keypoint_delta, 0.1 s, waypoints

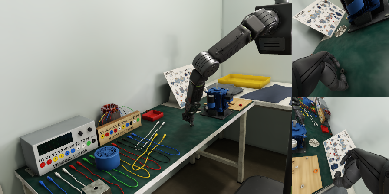R 570 305 1804, 0 100 0, -100 0 6, 13, tips 14 22 90, 14 57 92, 5 37 62, -8 34 55, -18 33 50. L 228 613 1345, 0 100 0, 10 0 -99, 14, tips 14 -20 91, 14 -57 91, 5 -37 62, -8 -34 55, -17 -33 50. Base. Camera 627, -2 29 96, 100 8 0

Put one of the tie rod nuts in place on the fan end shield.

R500500500505501500496501500t500500501i500500500m500500500l500500500 L501512501500500505498500496t501499500i500500501m499500500l500501500 B500500500
